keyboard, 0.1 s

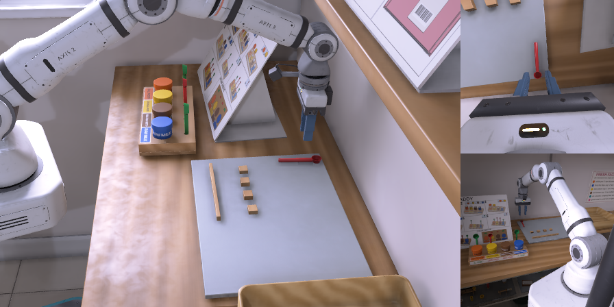R 188 709 1174, -3 100 0, -6 0 100, 32. Camera 1626, 1 55 83, 100 -1 0

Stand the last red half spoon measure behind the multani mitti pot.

> d1 f7
